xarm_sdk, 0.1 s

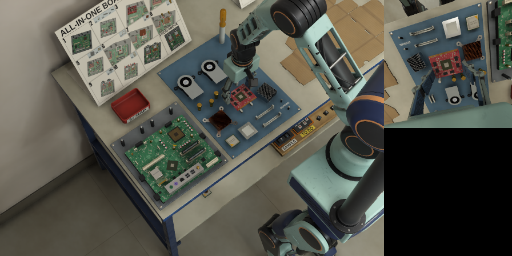R 452 37 77, 0 1 -100, 0 100 1, 81. Base. Camera -184 678 1521, 38 -27 -88, -61 -80 -2
arm.set_servo_cartesian([452.2, 36.7, 77.4, 179.6, 0.2, -179.9])
arm.set_gripper_position(498)
base.move(0.0, 0.0, 0.0)

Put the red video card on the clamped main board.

arm.set_servo_cartesian([457.5, 83.5, 86.7, 179.7, 0.0, -179.8])
arm.set_gripper_position(447)
base.move(0.0, 0.1, 0.0)
